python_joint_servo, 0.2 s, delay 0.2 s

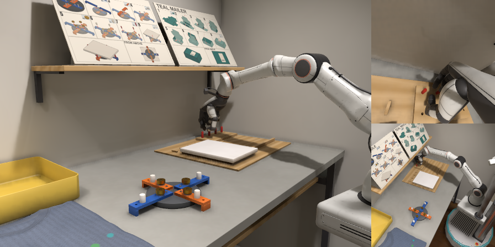R joints 0 48 55 -15 48 0, 891 24 50, -1 9 -100, 99 -17 -2, 9, tips 24 45 154, 25 88 157, 9 61 105, -14 57 94, -30 56 85. Torso joints 368. Base. Camera -278 972 358, 81 -56 -18, -57 -82 0
arm.servo_j([-0.001, 0.830, 0.969, -0.256, 0.831, 0.004])
arm.gripper.move(0.009)
arm.move_thumb(0.024, 0.045, 0.154)
arm.move_index(0.025, 0.088, 0.157)
arm.move_middle(0.009, 0.061, 0.105)
arm.move_ring(-0.014, 0.057, 0.094)
arm.move_little(-0.030, 0.056, 0.085)
torso.move(0.368)
base.move(0.000, 0.000, 0.000)

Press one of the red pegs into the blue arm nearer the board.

arm.servo_j([-0.005, 0.833, 0.986, -0.258, 0.793, 0.025])
arm.move_thumb(0.025, 0.045, 0.154)
arm.move_middle(0.009, 0.062, 0.105)
